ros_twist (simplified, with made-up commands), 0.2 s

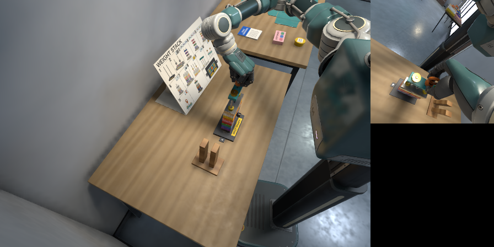R 286 -234 295, 1 -2 -100, -96 29 -1, 18, tips 15 28 124, 24 61 125, 7 62 125, -10 43 56, -21 40 52. Base. Camera 338 371 868, 15 -55 -82, -98 -21 -4

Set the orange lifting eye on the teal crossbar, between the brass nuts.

twist: {linear: {x: 0.002, y: 0.003, z: -0.020}, angular: {x: -0.03, y: -0.01, z: -0.03}}
gripper: {position: 0.003}
thumb: {thumb_x: 0.000, thumb_y: 0.000, thumb_z: 0.000}
index: {index_x: 0.000, index_y: 0.000, index_z: 0.000}
middle: {middle_x: 0.000, middle_y: 0.000, middle_z: 0.000}
ring: {ring_x: 0.000, ring_y: 0.000, ring_z: 0.000}
little: {little_x: 0.000, little_y: 0.000, little_z: 0.000}
cmd_vel: {linear: {x: 0.000, y: 0.000}, angular: {z: 0.00}}
